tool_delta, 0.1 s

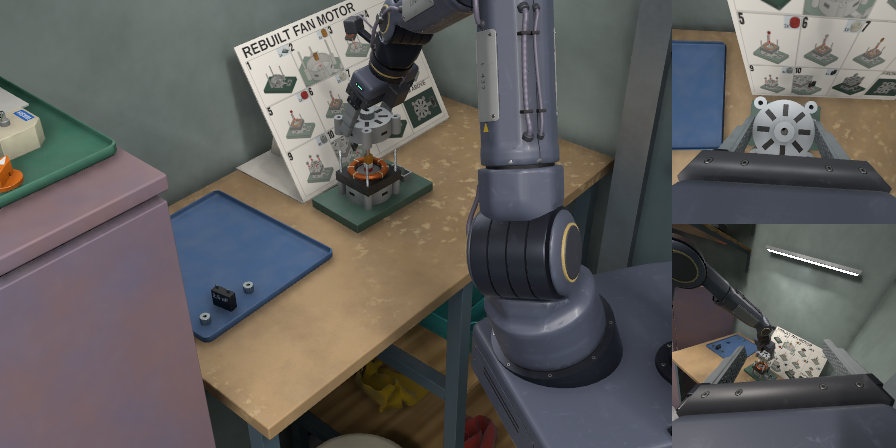R 431 368 1163, -94 7 32, 27 -39 88, 110. L 17 688 1282, -29 90 33, 74 0 67, 82. Base. Camera 857, -3 58 82, 100 5 0

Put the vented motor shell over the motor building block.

R500500500500500500500 L492501516500500500490 B500500500
